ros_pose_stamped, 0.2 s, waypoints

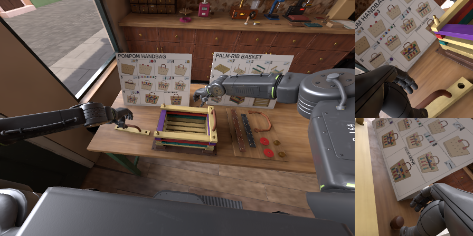R 621 -66 73, 0 0 -100, 77 64 -1, 38, tips 13 14 104, 17 64 106, 4 64 105, -11 65 102, -24 67 92. L 436 284 86, 0 0 -100, -100 10 0, 37, tips 13 -14 104, 18 -64 105, 4 -65 105, -11 -65 102, -23 -67 92. Base. Camera 127 9 571, 59 6 -80, 10 -99 0
right_pose: {position: {x: 0.6206, y: -0.0658, z: 0.0734}, orientation: {x: -0.422, y: -0.907, z: 0.003, w: 0.000}}
right_gripper: {position: 0.0376}
right_thumb: {thumb_x: 0.0129, thumb_y: 0.0142, thumb_z: 0.1043}
right_index: {index_x: 0.0174, index_y: 0.0645, index_z: 0.1055}
right_middle: {middle_x: 0.0036, middle_y: 0.0642, middle_z: 0.1051}
right_ring: {ring_x: -0.0107, ring_y: 0.0651, ring_z: 0.1024}
right_little: {little_x: -0.0236, little_y: 0.0666, little_z: 0.0918}
left_pose: {position: {x: 0.4355, y: 0.2845, z: 0.0864}, orientation: {x: 0.672, y: -0.740, z: 0.003, w: 0.001}}
left_gripper: {position: 0.0374}
left_thumb: {thumb_x: 0.0129, thumb_y: -0.0142, thumb_z: 0.1044}
left_index: {index_x: 0.0177, index_y: -0.0640, index_z: 0.1054}
left_middle: {middle_x: 0.0035, middle_y: -0.0646, middle_z: 0.1054}
left_ring: {ring_x: -0.0107, ring_y: -0.0646, ring_z: 0.1024}
left_little: {little_x: -0.0235, little_y: -0.0666, little_z: 0.0915}
base: {forward: 0.0000, left: 0.0000, turn_left: 0.000}

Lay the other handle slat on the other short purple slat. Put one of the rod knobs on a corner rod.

right_pose: {position: {x: 0.6229, y: -0.0650, z: 0.0527}, orientation: {x: -0.422, y: -0.907, z: 0.003, w: 0.001}}
right_gripper: {position: 0.0314}
right_thumb: {thumb_x: 0.0129, thumb_y: 0.0162, thumb_z: 0.1043}
right_index: {index_x: 0.0174, index_y: 0.0635, index_z: 0.1055}
right_middle: {middle_x: 0.0026, middle_y: 0.0642, middle_z: 0.1050}
right_ring: {ring_x: -0.0107, ring_y: 0.0633, ring_z: 0.1024}
right_little: {little_x: -0.0236, little_y: 0.0648, little_z: 0.0918}
left_pose: {position: {x: 0.4355, y: 0.2851, z: 0.0606}, orientation: {x: 0.672, y: -0.741, z: 0.003, w: 0.001}}
left_gripper: {position: 0.0306}
left_thumb: {thumb_x: 0.0130, thumb_y: -0.0172, thumb_z: 0.1044}
left_index: {index_x: 0.0177, index_y: -0.0630, index_z: 0.1054}
left_middle: {middle_x: 0.0035, middle_y: -0.0636, middle_z: 0.1054}
left_ring: {ring_x: -0.0107, ring_y: -0.0628, ring_z: 0.1023}
left_little: {little_x: -0.0235, little_y: -0.0648, little_z: 0.0915}
base: {forward: 0.0001, left: -0.0001, turn_left: 0.000}
